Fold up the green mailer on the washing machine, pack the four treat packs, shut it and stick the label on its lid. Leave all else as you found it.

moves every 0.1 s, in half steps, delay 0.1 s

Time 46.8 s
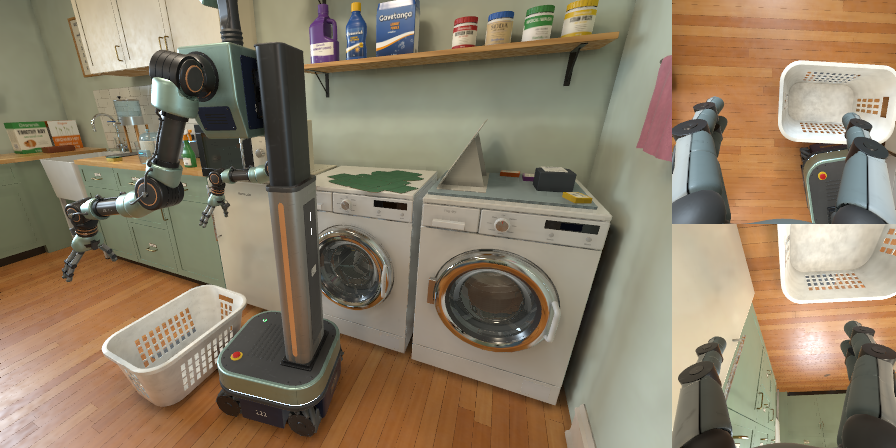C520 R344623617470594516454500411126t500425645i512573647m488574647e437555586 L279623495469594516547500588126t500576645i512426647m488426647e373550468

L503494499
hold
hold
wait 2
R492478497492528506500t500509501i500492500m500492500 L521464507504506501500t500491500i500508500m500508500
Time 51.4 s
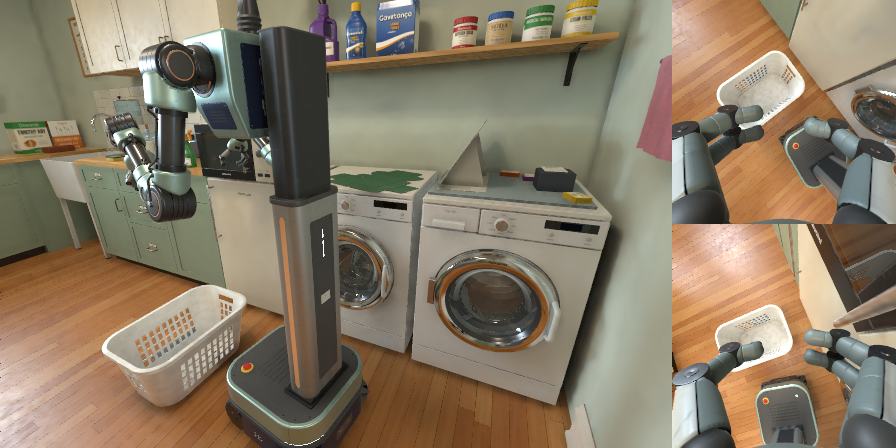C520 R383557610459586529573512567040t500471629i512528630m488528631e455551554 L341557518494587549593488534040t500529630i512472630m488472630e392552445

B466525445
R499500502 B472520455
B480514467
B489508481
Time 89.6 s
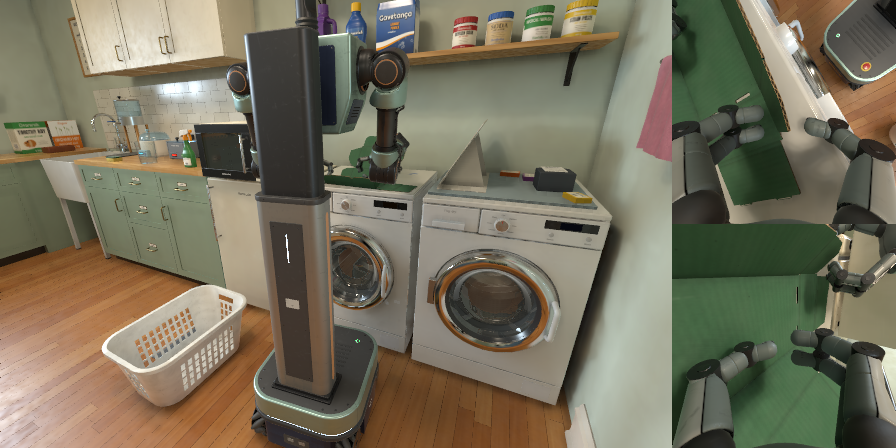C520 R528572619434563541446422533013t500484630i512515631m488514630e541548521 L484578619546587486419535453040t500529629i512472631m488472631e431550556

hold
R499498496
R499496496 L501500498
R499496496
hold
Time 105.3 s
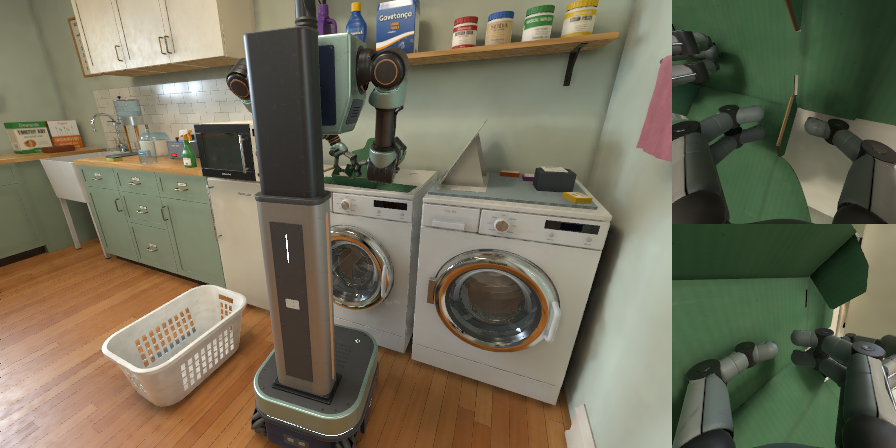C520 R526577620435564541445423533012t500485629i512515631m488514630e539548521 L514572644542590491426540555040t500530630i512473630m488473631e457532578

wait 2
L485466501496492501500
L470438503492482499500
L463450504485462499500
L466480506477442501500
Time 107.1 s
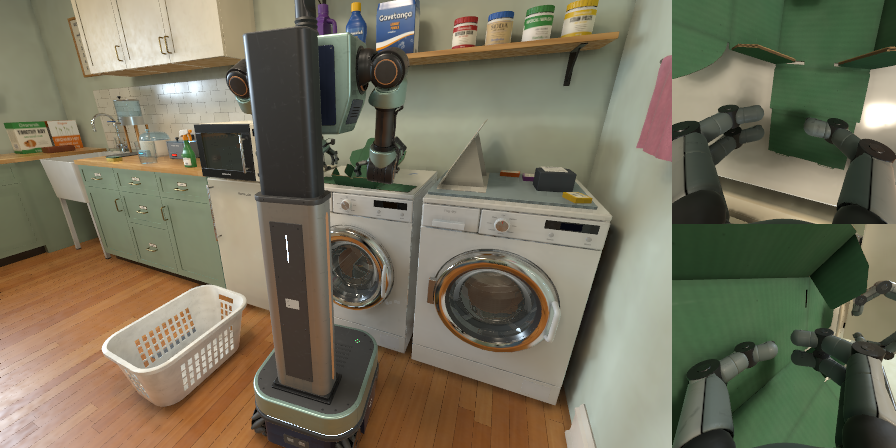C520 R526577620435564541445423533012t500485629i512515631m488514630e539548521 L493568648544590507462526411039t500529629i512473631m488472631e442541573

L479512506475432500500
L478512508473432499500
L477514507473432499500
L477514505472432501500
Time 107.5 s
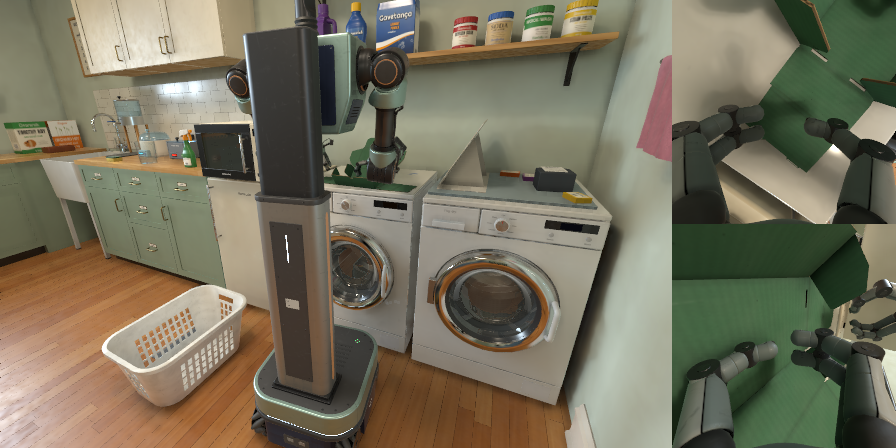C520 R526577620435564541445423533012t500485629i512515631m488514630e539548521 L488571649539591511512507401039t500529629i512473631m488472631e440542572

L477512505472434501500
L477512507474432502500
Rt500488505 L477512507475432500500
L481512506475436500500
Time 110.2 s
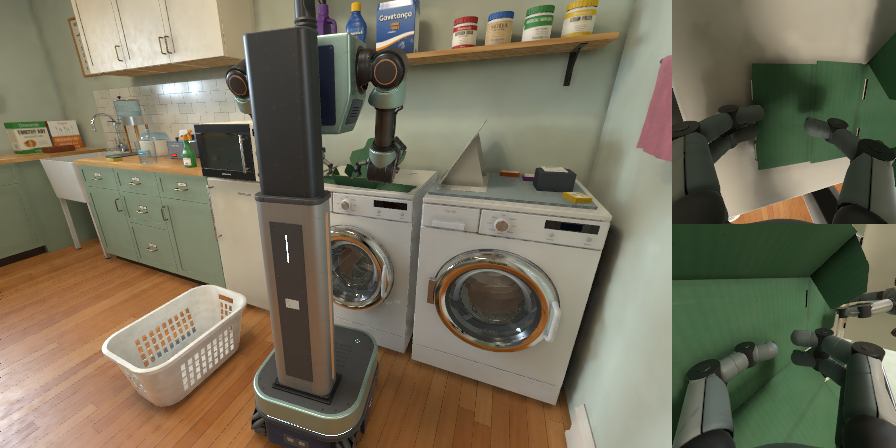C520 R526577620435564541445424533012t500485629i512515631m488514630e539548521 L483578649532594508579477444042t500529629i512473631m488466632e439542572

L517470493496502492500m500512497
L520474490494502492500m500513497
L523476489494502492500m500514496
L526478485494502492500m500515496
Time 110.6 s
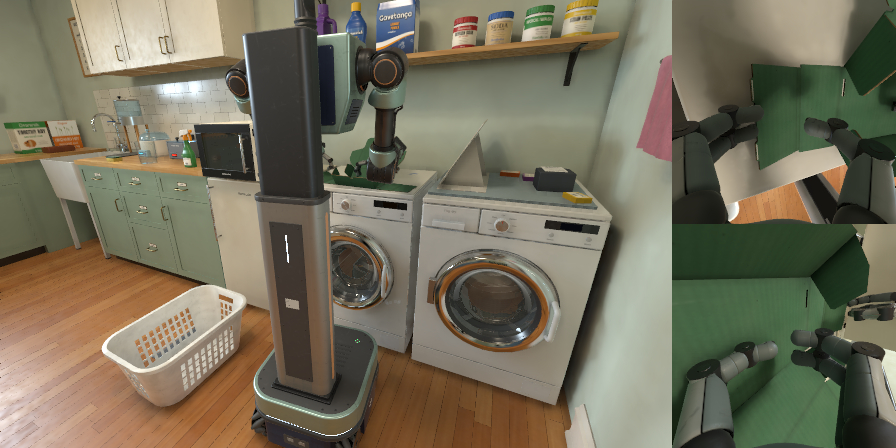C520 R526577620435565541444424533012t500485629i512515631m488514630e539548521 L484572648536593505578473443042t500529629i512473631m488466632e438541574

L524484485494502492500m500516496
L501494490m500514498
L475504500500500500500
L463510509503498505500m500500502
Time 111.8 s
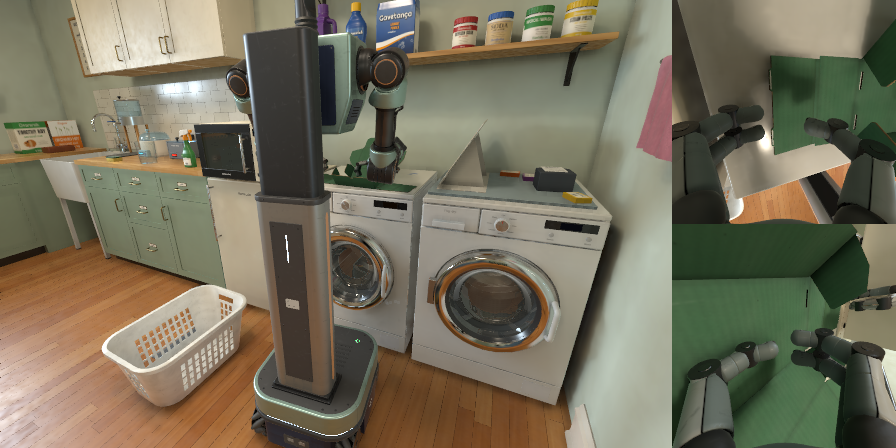C520 R526577620435564541445423533012t500486629i512515631m488514630e539548521 L477574649534594506578475443039t500529629i512473631m488473631e433542574

hold
L512504508503498505500
L520510515506496508500
L517518512504498508500
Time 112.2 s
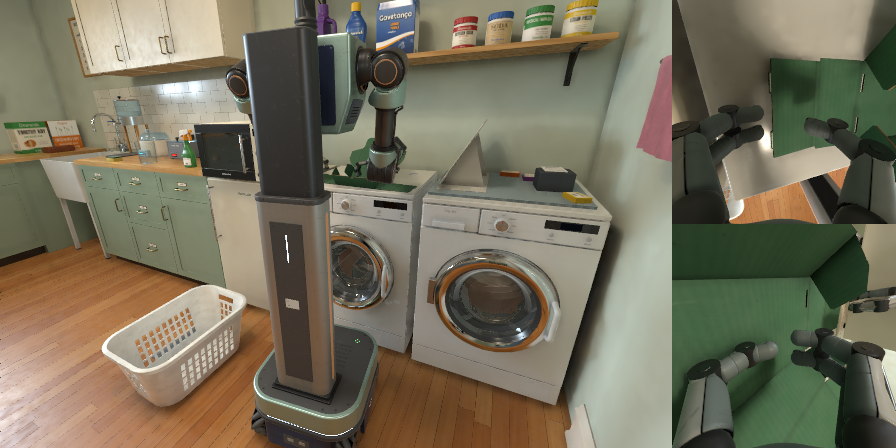C520 R526577620435564541445423533012t500485629i512515631m488514630e539548521 L478575650532594507579477444039t500529629i512473631m488472631e434542574

L508526503
L503530499502500501500
L501530498
L505520497
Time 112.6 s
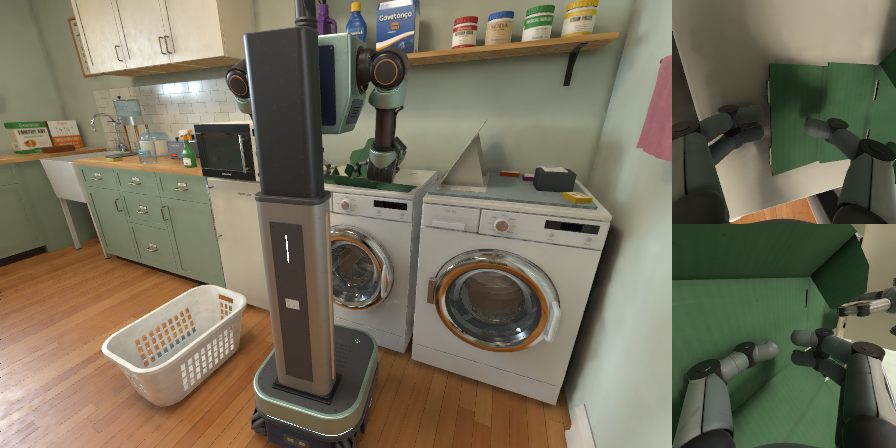C520 R526577620435564541445423533012t500485629i512515631m488514630e539548521 L480581651530595509580480444039t500529629i512473631m488472631e437542573

L510508495
L513502494
L511502493
L511502493
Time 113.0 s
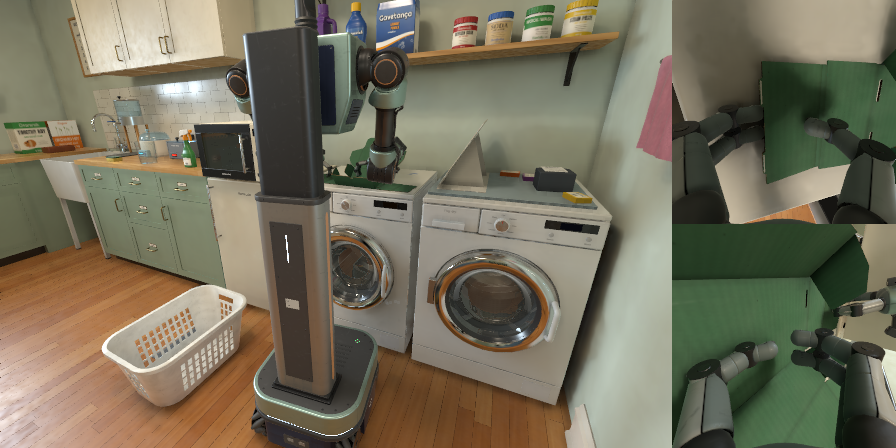C520 R526577620435564541445423533012t500485629i512515631m488514630e539548521 L482582650530595509580480444039t500529629i512472631m488472630e438542571

Rt500487505 L511500493m500500501
L508490496499500497500
L504478499497502495500
L503470499496502494500
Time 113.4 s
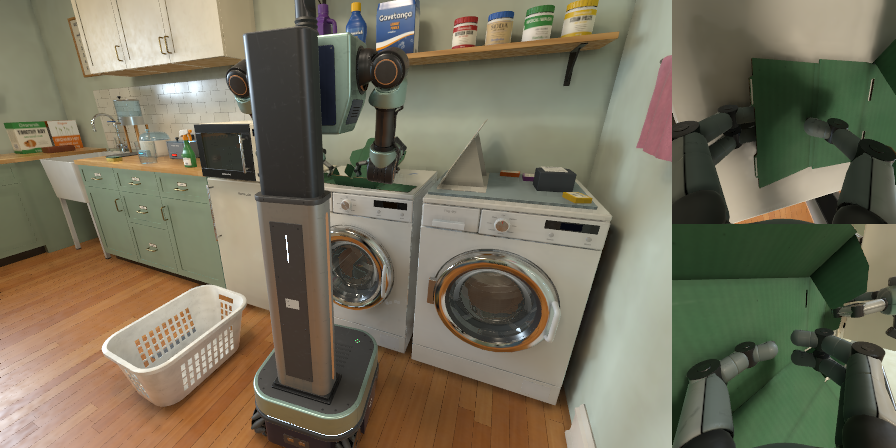C520 R526577620435564541445423533012t500485629i512515631m488514630e539548521 L483581649531595509580479444039t500529629i512472631m488472631e440543570

L505470497496502494500
L508472496496502494500
L508472494496502492500
L511474493496502492500
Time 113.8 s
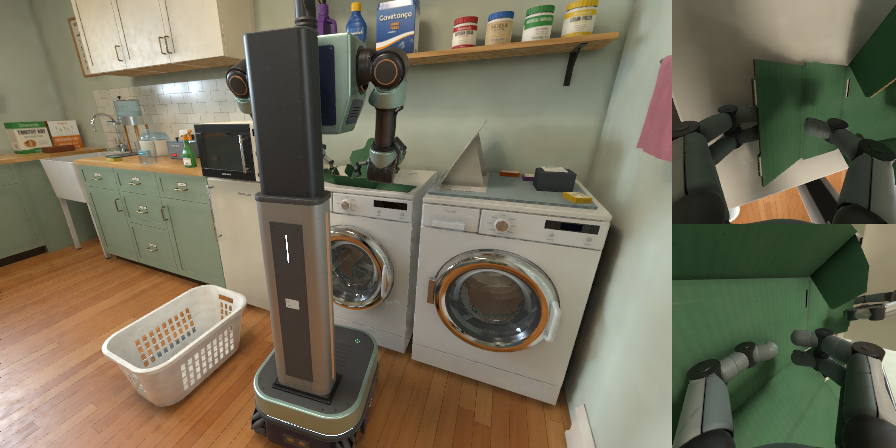C520 R526577620435564541445423533012t500485629i512515631m488514630e539548521 L485575648535593505578474443039t500529629i512472631m488472631e439542573

L513476494496502494500
L516478491496502494500
L514480490496502494500
L492488497499500497500
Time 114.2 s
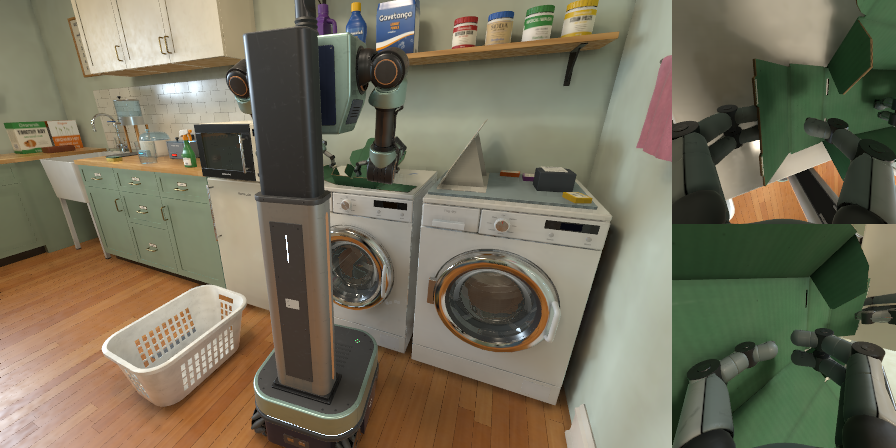C520 R526577620435564541445423533012t500485629i512515631m488514630e539548521 L487569646540592502576468443040t500529629i512471631m488472631e439541574

L470496507501498503500
L461508510503498505500i500502499
L462514513504498506500
L470524513504498508500i500501500
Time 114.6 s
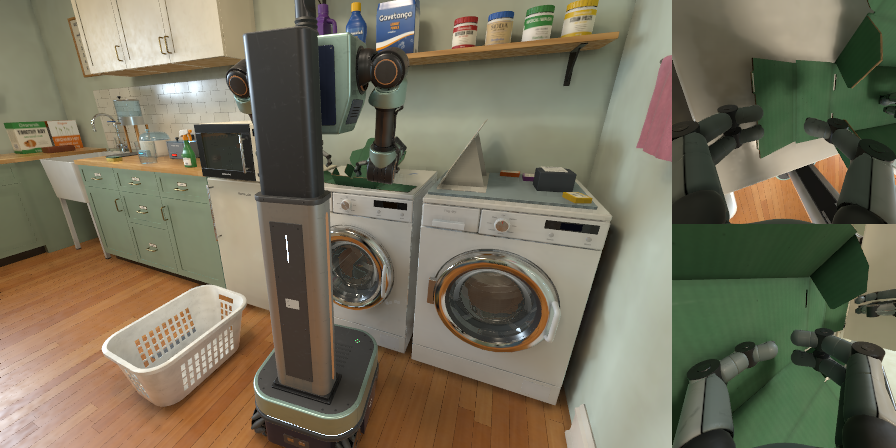C520 R526577620435564541445423533012t500485629i512515631m488514630e539548521 L481569647538592503577470443039t500529629i512472630m488472631e435541574

L477532513504498508500
L489524509503500505500i500499500
L497508501501500503500
hold
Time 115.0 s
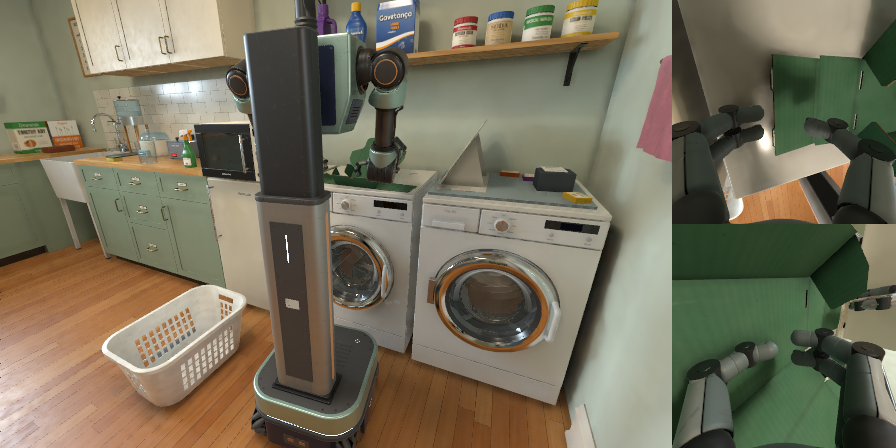C520 R526577620435564541445423533012t500485629i512515631m488514630e539548521 L477574649534594506578475443039t500529629i512473630m488472631e432542574

L502500501
R497520495 L505496504t500496500i500504500m500505499
R500510494 L524478510503500499500t500488500i500512500m500513499
R503494492 L547458516505500497500
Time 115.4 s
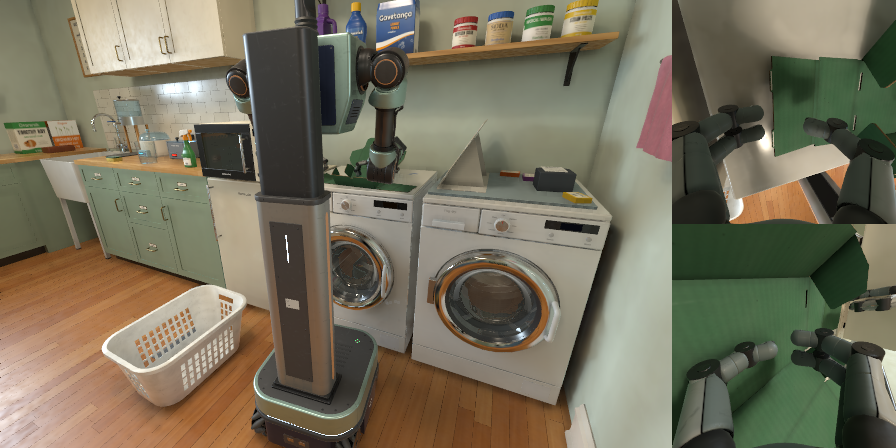C520 R526577620435564541445423533013t500484629i512515631m488514630e539548521 L478574650534594506578475443036t500527629i512474630m488474631e433542574

R505474491t500488504 L565440521506498496500t500491500i500507500m500505500
R507452492 L571432520508498496500i500505500m500504500
R508436494t500504498 L570434519508500496500t500504499i500502499m500502499
R514432496t500510496 L563438519508500496500t500503500i500502500m500503500
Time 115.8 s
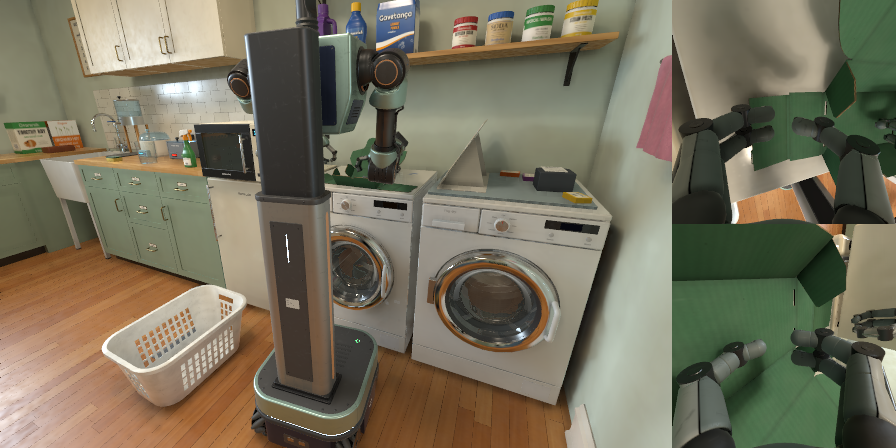C520 R527569619434563540446423533025t500473634i512515631m488514630e539548521 L492561655537592511578475443015t500516629i512484630m488483630e443537578

R527426503499502502500t500511496 L551448517506500496500t500501500m500501500
R540418507 L542460514505498497500t500493497i500505498m500505498
R549420512500500500500 L523480506503498499500t500498500i500501500m500501500
R552426513 Lt500495498i500504499m500504499
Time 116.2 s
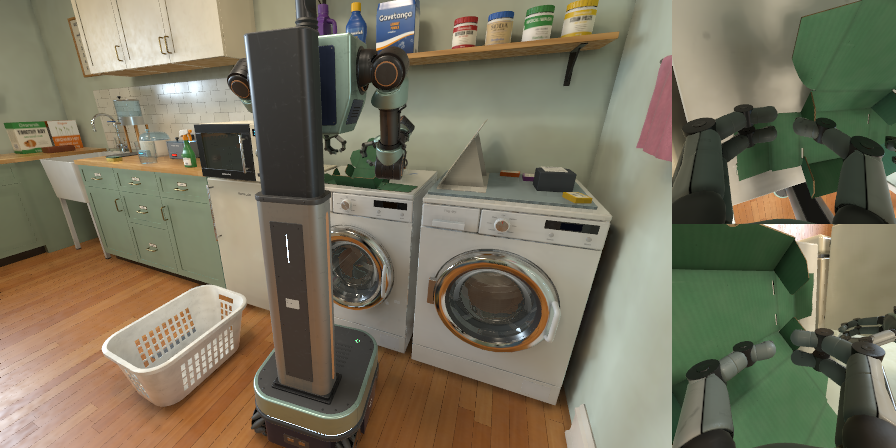C520 R534553620434563541447422534014t500484630i512515631m488514630e546546525 L503551659539591515578476442012t500516628i512487629m488487629e453531582

R548432514500498500500 Lt500500502i500498501m500498501
R539444511 Lm500498501
R520470504 Li500498501
R506488500
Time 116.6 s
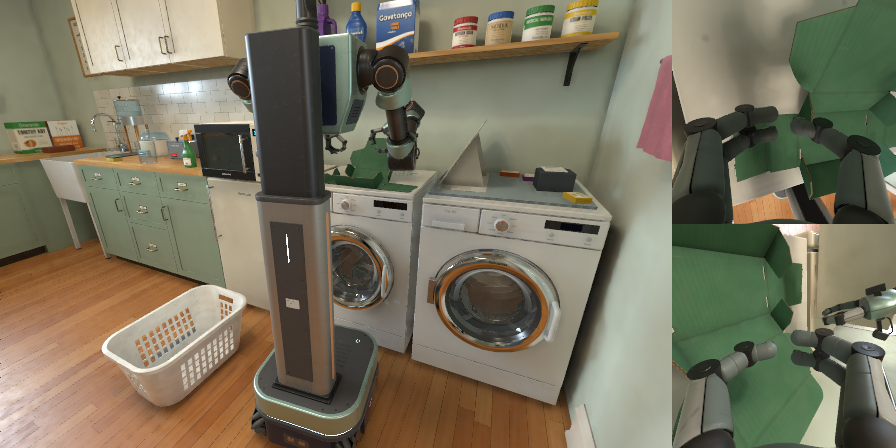C520 R544540623434563540446423533013t500484630i512515631m488514630e558540533 L503551659539591515578476442012t500515629i512486630m488486630e454530582

hold
hold
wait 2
R498500499 L497498497
L495496496
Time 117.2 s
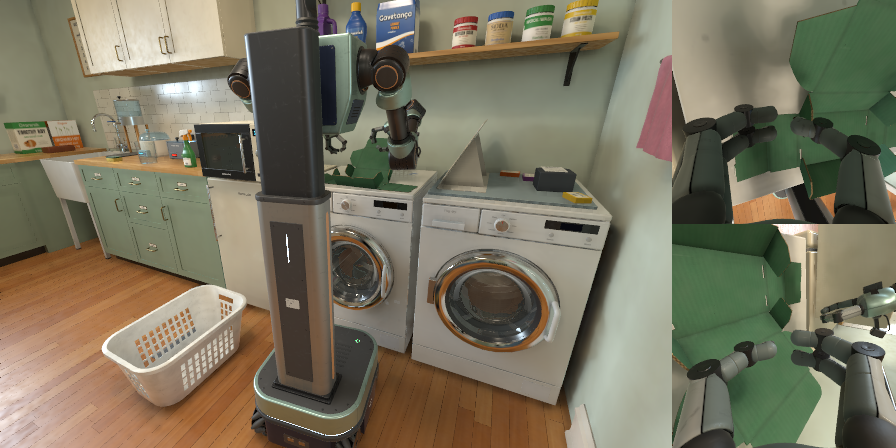C520 R544540623434563540446422533013t500484630i512515631m488514630e559540533 L503551659539591515578476442012t500515630i512486630m488486630e454530582

hold
R499500497
hold
hold
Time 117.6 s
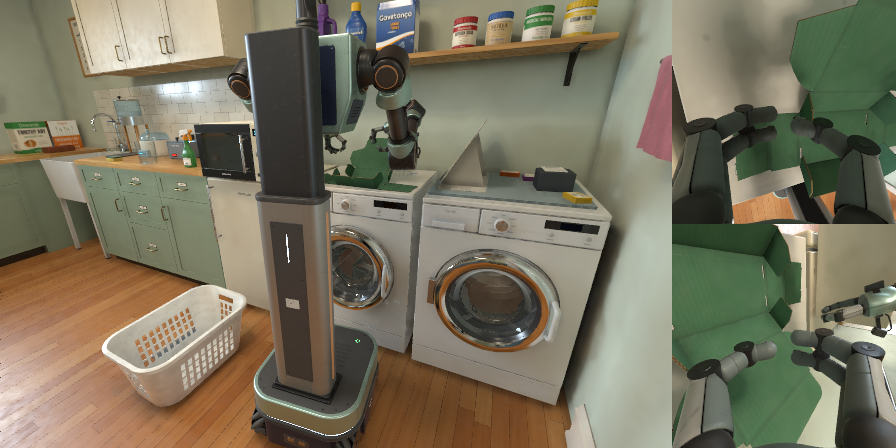C520 R544540623434563540446422533013t500484630i512515631m488514630e559540533 L502551658539591515578476442012t500515630i512486630m488486630e453531582

B497497500
B489488499
B478477498
R504494489502500501500 B469468498
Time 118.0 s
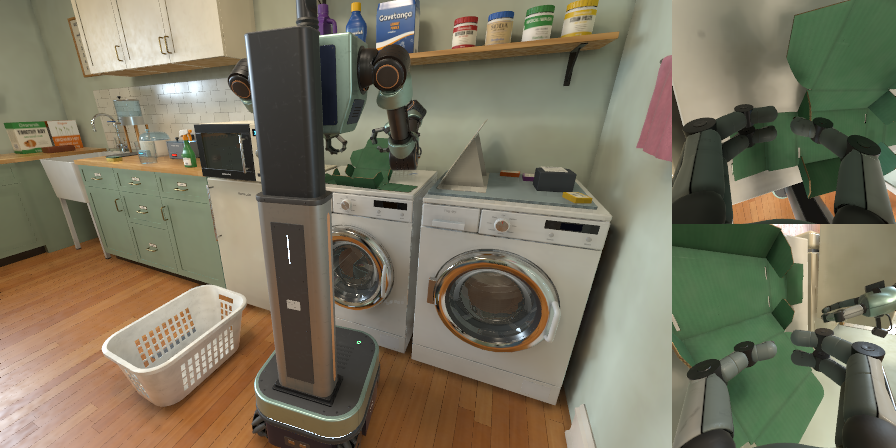C520 R545540621434564540446423534013t500484630i512515631m488514630e560540531 L504552656539591514578475442012t500515630i512486630m488486630e455531580

B464463498
B464463498
B470470498
B480480498
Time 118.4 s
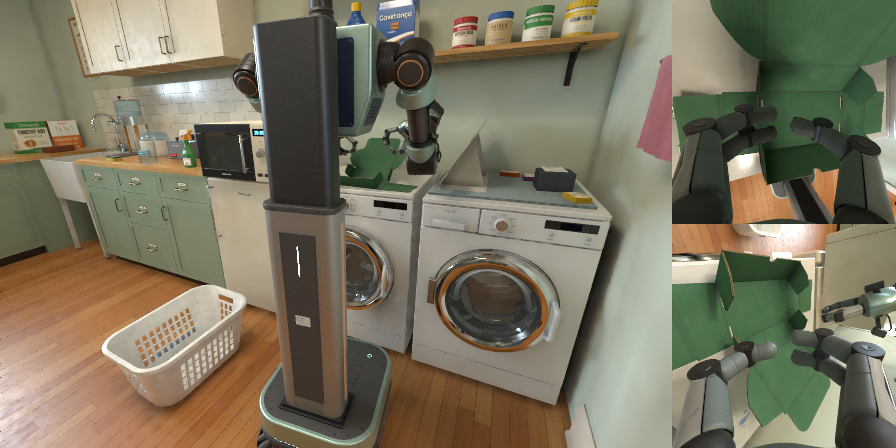C520 R557539598434563541447422533013t500484630i512515631m488514630e570540511 L516550633539591515578476442012t500515630i512486630m488486630e464531561

B492491499
hold
hold
hold
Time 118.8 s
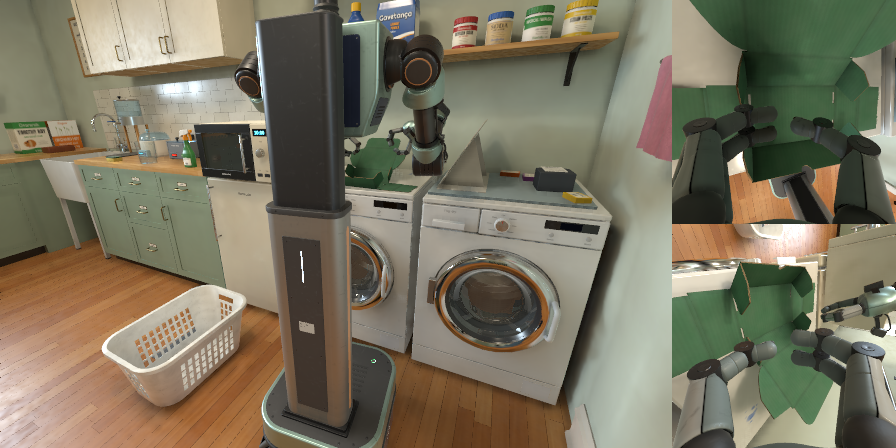C520 R559540595434563541447422534013t500484630i512515631m488514630e573540504 L518551631539591514578476442012t500515630i512486630m488486630e468530554

hold
hold
hold
hold
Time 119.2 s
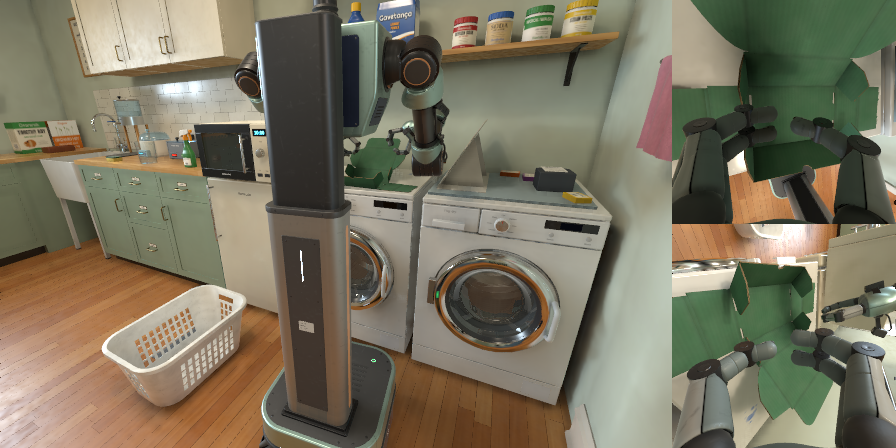C520 R559540594434563541447422533013t500484630i512515631m488514630e573540504 L518550630539591515577476441012t500515630i512486630m488486630e468531554

hold
hold
R501514498481516513500 L520530484
R503530497462532525500 L540564469
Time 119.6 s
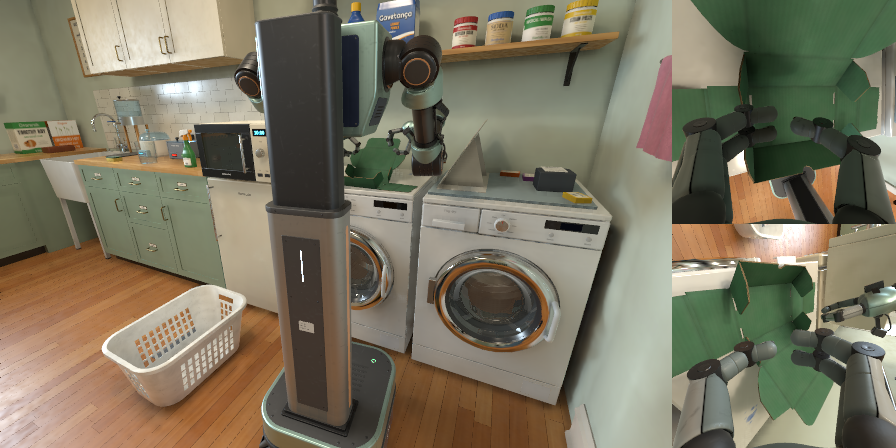C520 R559540595434563541448422536013t500484630i512515631m488514630e573540504 L518551630539591515578476442012t500515630i512486630m488486630e468530554

R508538496456538532500 L535584472
R509536499455538534500 L518586485
R504538499456536532500 L504576493
R503538499456538532500 L499560497
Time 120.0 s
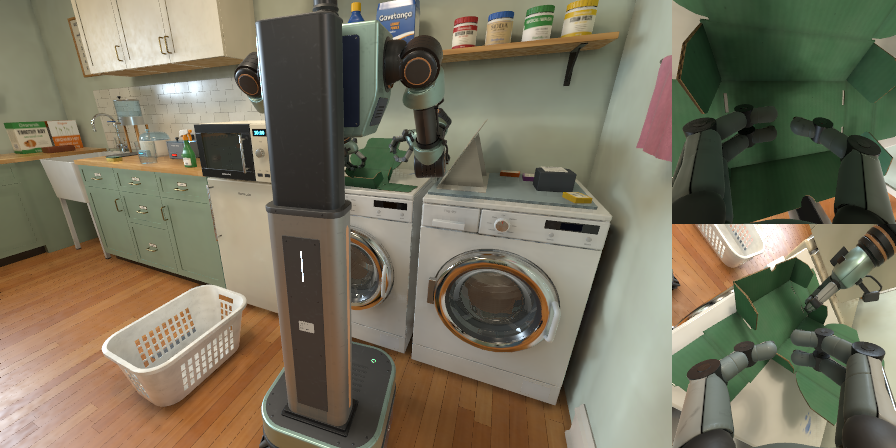C520 R561548595430560539481432571013t500484630i512515631m488514630e574540502 L525570626539591514577476442012t500515630i512486630m488486630e471535547

R503536499456536530500 L496530499
R505534497456536530500
R507536498456538532500
R507538498456538532500
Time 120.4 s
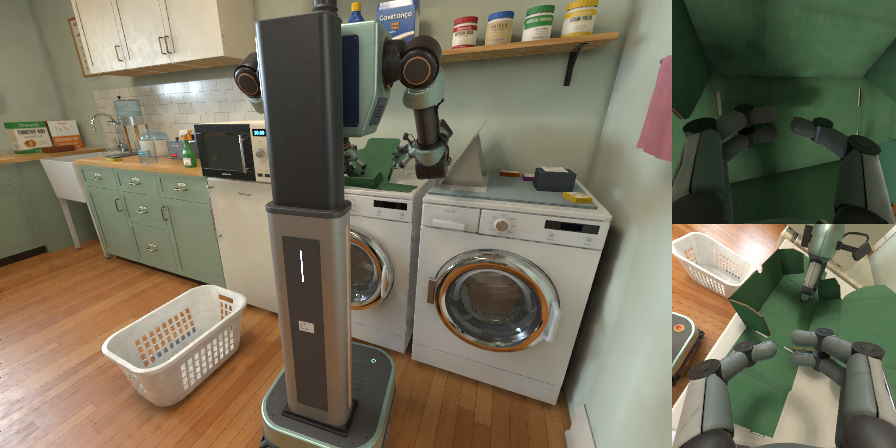C520 R561557595428557539517459590013t500484630i512515631m488514630e575541500 L525576626539591514577476441012t500515630i512486630m488486630e470536545

R505536497456538532500
R503532499459534528500
R501518498475520517500
R499506497492508506500
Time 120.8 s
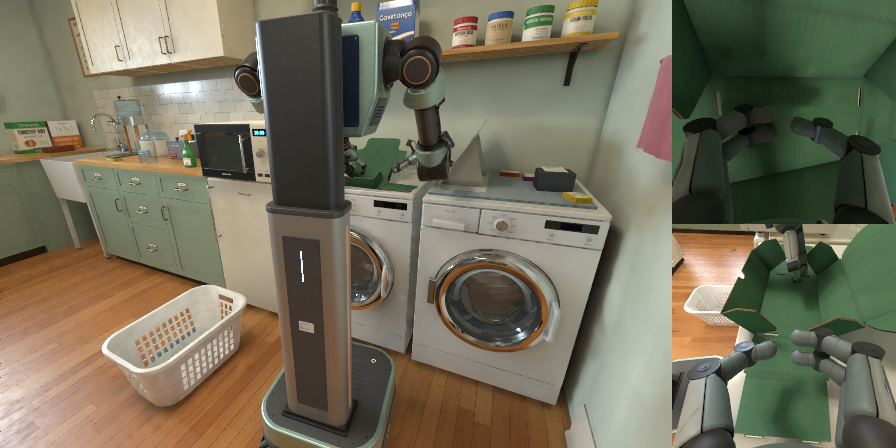C520 R563565595426553541545495589013t500484630i512515631m488514630e576542498 L525576626539591514577476442012t500515630i512486630m488486630e470536545

hold
hold
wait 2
R499496497
hold
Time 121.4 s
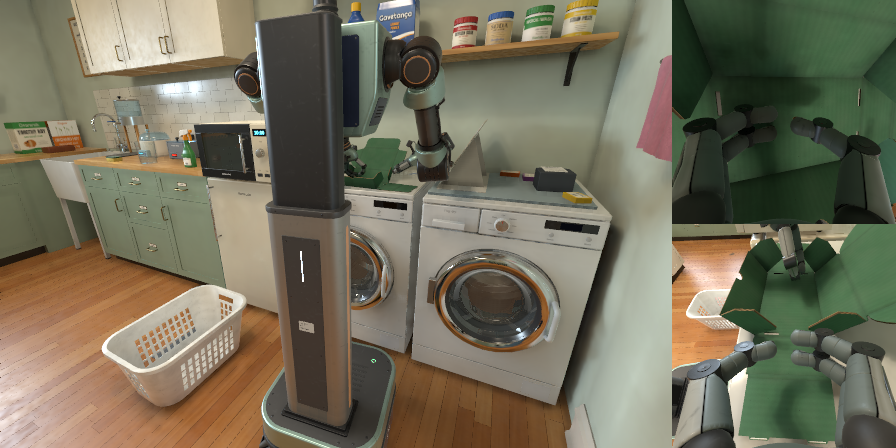C520 R563565595426553541547497588013t500484630i512515631m488514630e576543497 L525576626539591514577476442012t500515630i512486630m488486630e470536545

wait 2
Rt500496503i500504503m500504504
Rt500477511i500523512m500523512
Rt500445511i500555513m500555513
Rt500426497i500573500m500573500
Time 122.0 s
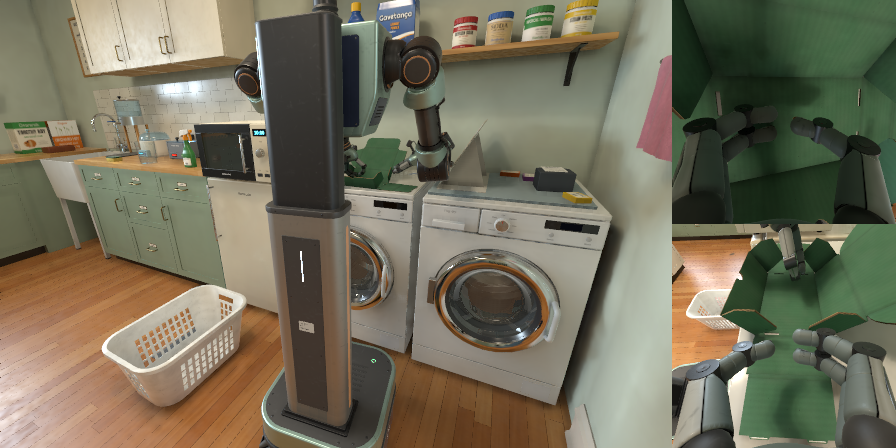C520 R563565595426553541547497588024t500478634i512520635m488520635e576543497 L525576626539591514577476442012t500515630i512486630m488486630e470536545

Rt500436485i500560490m500562489
Ri500537484m500537485
Ri500518488m500518488
hold
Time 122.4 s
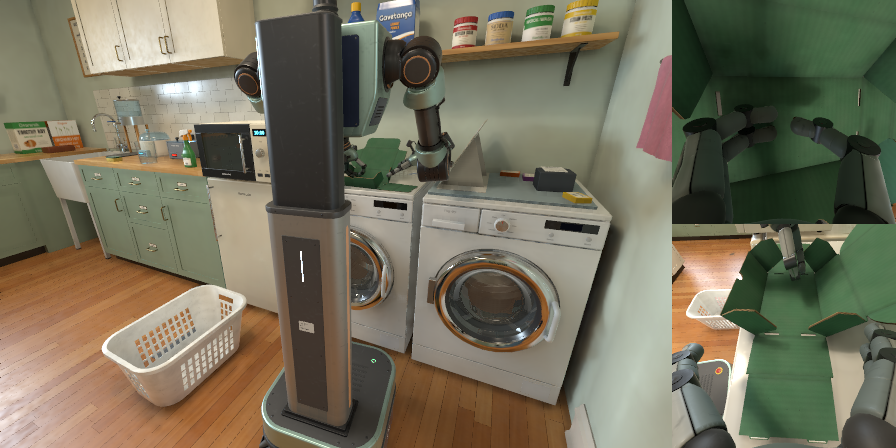C520 R563565595426553541547497588126t500403629i512593635m488594635e576543497 L525576626539591514577476442012t500515630i512486630m488486630e470536545

hold
R505522510m500503498 L501514496
R508546522501498503500 L503530492
R493556534504494508500 L503532492
